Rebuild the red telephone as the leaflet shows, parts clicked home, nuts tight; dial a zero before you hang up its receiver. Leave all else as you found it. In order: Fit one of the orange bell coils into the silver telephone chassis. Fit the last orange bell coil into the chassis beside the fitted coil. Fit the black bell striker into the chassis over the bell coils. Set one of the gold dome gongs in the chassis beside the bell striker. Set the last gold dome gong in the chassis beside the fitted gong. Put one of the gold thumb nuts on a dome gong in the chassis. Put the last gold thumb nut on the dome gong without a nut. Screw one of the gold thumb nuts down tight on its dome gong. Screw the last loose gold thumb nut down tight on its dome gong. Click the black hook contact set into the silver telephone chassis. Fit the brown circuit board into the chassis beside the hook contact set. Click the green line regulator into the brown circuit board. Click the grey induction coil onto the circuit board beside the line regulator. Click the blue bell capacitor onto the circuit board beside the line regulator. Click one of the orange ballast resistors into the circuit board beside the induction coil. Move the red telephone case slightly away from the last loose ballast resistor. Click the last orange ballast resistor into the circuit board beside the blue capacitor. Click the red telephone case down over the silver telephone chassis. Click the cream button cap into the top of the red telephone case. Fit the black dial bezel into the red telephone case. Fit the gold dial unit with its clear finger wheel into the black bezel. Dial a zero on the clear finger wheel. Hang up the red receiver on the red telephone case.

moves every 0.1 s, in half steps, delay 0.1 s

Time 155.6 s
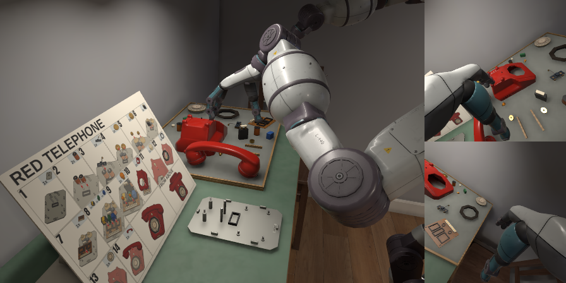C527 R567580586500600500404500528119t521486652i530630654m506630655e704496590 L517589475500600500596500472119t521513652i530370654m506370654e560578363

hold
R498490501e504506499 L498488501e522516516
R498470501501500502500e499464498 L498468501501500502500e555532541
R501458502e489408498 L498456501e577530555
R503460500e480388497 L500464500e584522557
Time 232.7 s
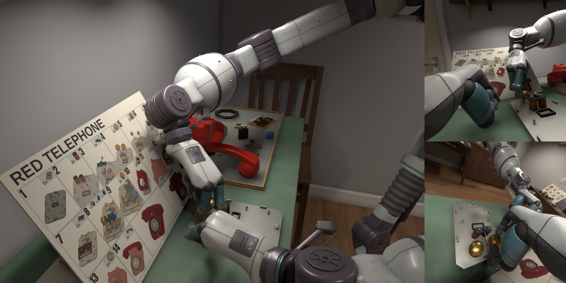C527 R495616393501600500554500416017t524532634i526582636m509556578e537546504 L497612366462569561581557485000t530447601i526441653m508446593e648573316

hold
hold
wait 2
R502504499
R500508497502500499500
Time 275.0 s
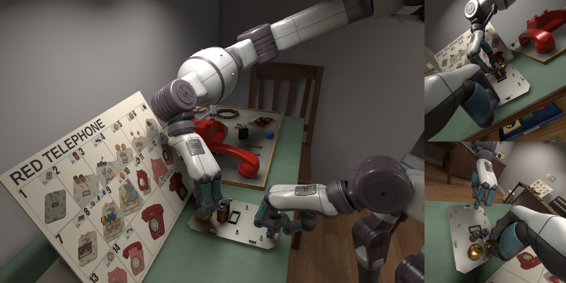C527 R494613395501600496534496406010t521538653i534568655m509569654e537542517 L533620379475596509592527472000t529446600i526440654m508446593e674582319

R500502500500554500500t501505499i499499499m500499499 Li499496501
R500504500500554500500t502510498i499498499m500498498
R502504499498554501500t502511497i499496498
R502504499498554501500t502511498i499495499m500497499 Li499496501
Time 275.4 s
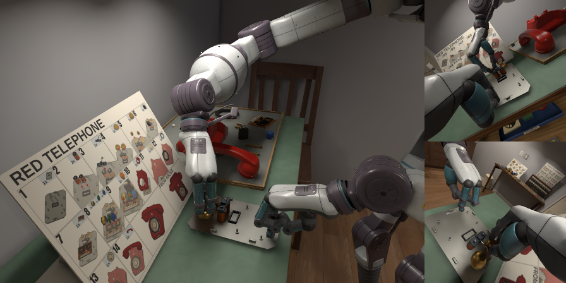C527 R494613395500600497495497400008t520539653i534568654m509567654e538540526 L533620379475596509592527472000t530446600i526439654m508446593e674582319

R503504498500554500500t503511497i499495498
R502504496500554500500t505511497i498494498m499497499 Li499495501
R502504496500556500500t505512497m499495498
R502504496500562500500
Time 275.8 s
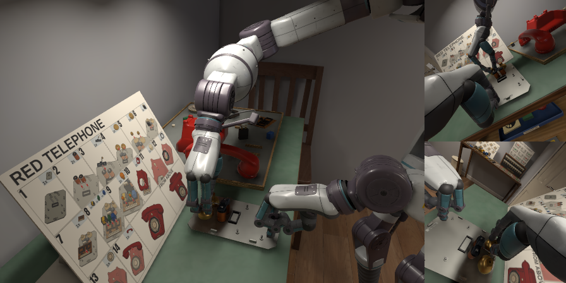C527 R494612395498600497456496410005t519541653i533567654m509567654e541544529 L533620379475596509592527472000t530446600i526439654m508446593e674582319

R502504496501570502500e520548483 Li499494501
R501504494501578502500
R501506494501592502500
R501506494501604502500e519560414 Li499493501
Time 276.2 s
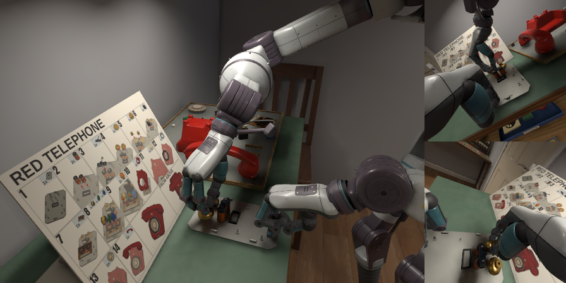C527 R494612395496600498416496446005t519541653i533567654m509567654e545555522 L533620379475596509592526472000t530446600i526439654m508446593e674582319

R501504494502608503500
R500504493504602502500
R501504494504582502500e516532397 Li499493501
R501504494503556500500t503507498i499496499m500497499 Li499492502
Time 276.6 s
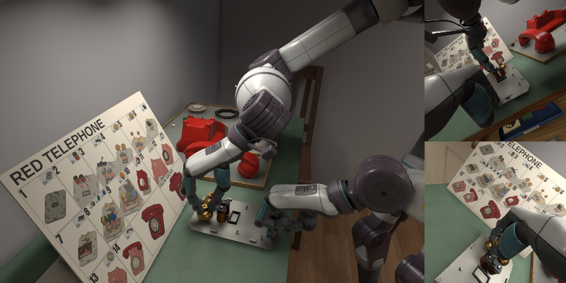C527 R494612395495600500402495518005t520542653i533567654m509568654e549565501 L533620379475596509592526472000t530446600i526439654m508446593e674582319

R500504497503528500500t501501500i500499500m500499500
Rt500499500i500500499m500500499
R502502499502498499500i500500499m500500499
R502498499502490499500t500498500i500500499m500501500
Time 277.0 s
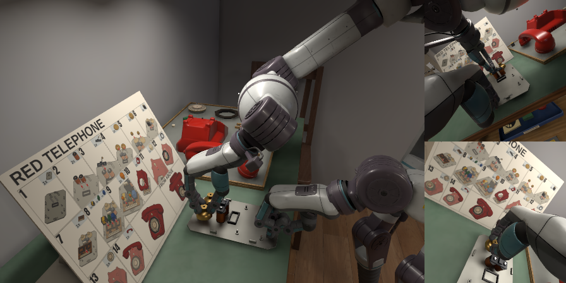C527 R494612395495600502407494535008t520541653i534569655m509569654e550566497 L533620379475596509592526472000t530446600i526438654m508446593e674582319

R500490500502474499500i499500500
R500488500500456500500t500496500i499502500m500503500e485478553
R500492500499432498500t501496500i499507500m500507499e482468580
R498500501499414498500t501498500i500509499m500509499e484462596
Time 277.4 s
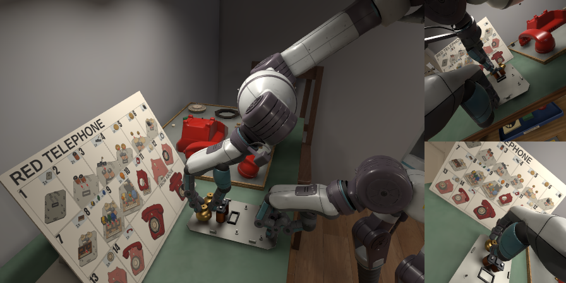C527 R495610394494600502401494511013t520539653i533571655m509572654e547561507 L533620379475596509592527472000t530446600i525437655m508446593e674582319

R498502504499408498500t501500500i501506500
R498502504498408497500i501502500m500502500 Li499495501
R497500502498410497500m500499501e483444575
R497500502498412497500i500499500
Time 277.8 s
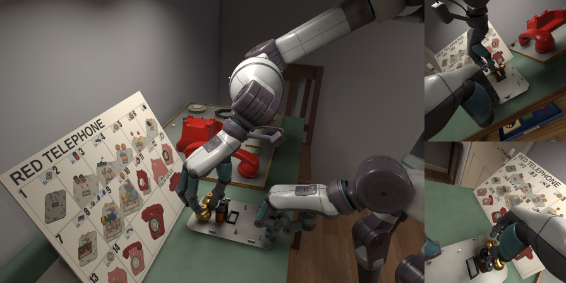C527 R495610395495600500416495446021t521538653i534579654m509579654e543551524 L533620379475596509592527472000t530446600i525436655m508446593e674582319

R497500502498422497500
R497502502496432495500e477440519 Li499498500
R496502501496438495500
R491500502498446497500t500500501e479456498
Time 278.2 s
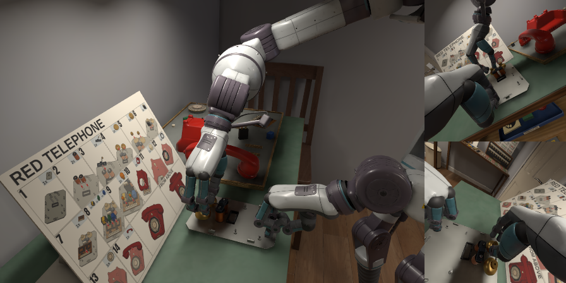C527 R495610395497600497457496410019t521538653i534578654m509578655e539539529 L533621379475596509592527472000t530446600i525436655m508446593e674582319

R494502502498452497500e486476491
R496500501499454498500 Li499498500
R496500501499452498500
R497502500500444497500
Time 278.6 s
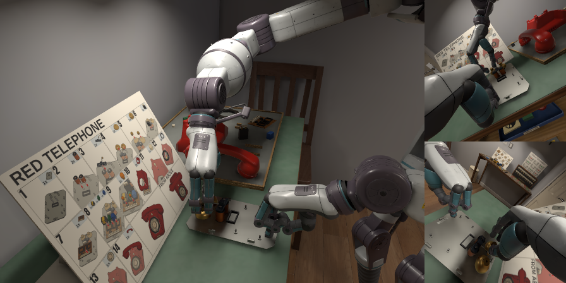C527 R495610395499600496493496400019t521538654i534578654m509578655e536536526 L533621379475596509592527472000t530446600i525437655m508446593e674582319

R496502498500436497500
R498502497500436497500 Li499498500
R499502498502444499500
R499500498502462499500
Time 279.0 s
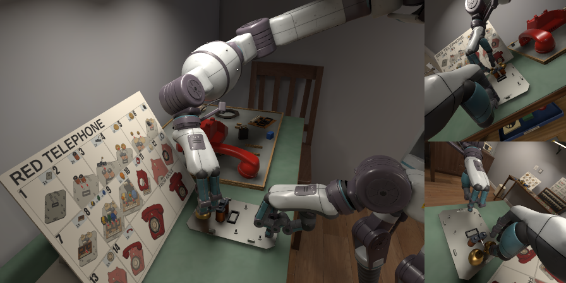C527 R494610395502600495537495407019t521538654i534578654m509578655e535539514 L533621379475596509592527472000t530446600i525437654m508446593e674582319

R499502498502482499500
R498502501
hold
hold
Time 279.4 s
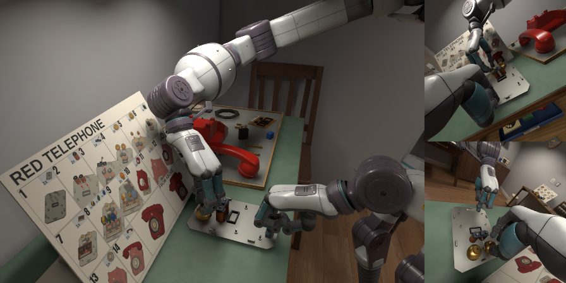C527 R494610395502600496549495413019t521538654i534578654m509578655e535539512 L533621379475596509592527472000t530446600i525437654m508446593e674582319

R497510500 L496514501499504498500
R496516501 L490514503499506498500
R497516502 L491514502499506496500i499497500
R498510501t500502500m500498500
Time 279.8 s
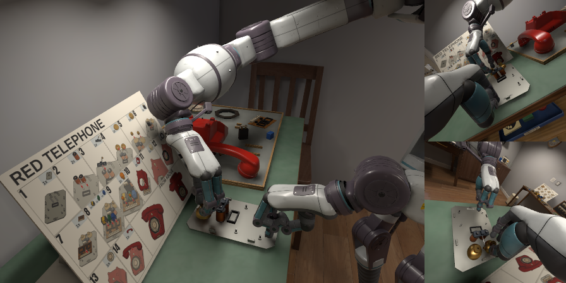C527 R494612395502600496548496413019t521538654i534578654m509578655e535540511 L532620379475596509592527470000t530446600i526440654m508446593e672581318

R497506500i500496500m500495500 L498514501499500498500i499495501
R499504498500502500500m500495500 Li499494501
R499502498500504500500i500496500m500495500
R500502500500504500500i500496500m500495500 Li499494501
